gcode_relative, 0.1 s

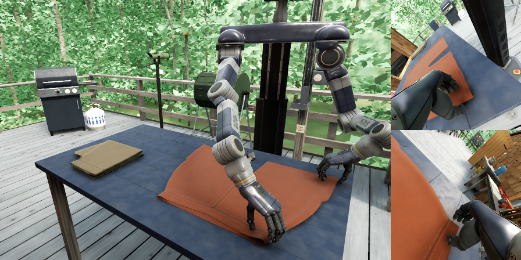R 685 -27 830, 13 -3 -99, 34 94 2, 41, tips 15 19 124, 21 74 125, 4 75 125, -12 76 122, -28 78 109. L 334 228 823, -1 -3 -100, 34 94 -4, 39, tips 15 -20 124, 22 -74 125, 4 -74 125, -12 -75 122, -27 -77 109. Base. Camera 1223 -59 1302, -91 -26 -33, -27 96 -2

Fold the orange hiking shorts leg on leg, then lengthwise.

T2 G91 G1 X0.0 Y0.0 Z0.0 A0.0 B0.0 C0.0 S37.9
T2 M100 (thumb) -0.1 -1.3 0.0
T2 M100 (index) -1.0 0.6 0.0
